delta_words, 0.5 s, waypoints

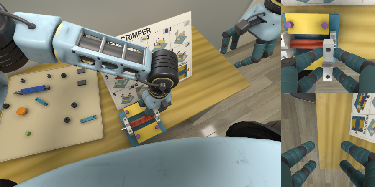R 273 296 275, 0 100 0, -45 0 89, 40, tips 19 -28 131, 19 28 131, -19 28 131, -19 -28 132. L 48 463 178, 0 100 0, 90 0 43, 10, tips 19 13 130, 19 -13 130, -19 -14 130, -19 13 130. Base. Head -13 63. Camera 601, 0 89 45, 100 0 0

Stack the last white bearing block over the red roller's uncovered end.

R right 0 close 1i500500500m500500500r500500500 L right 12 down 16 away 4 close 10t500490496i500518492m500518492r500484492 B500500500
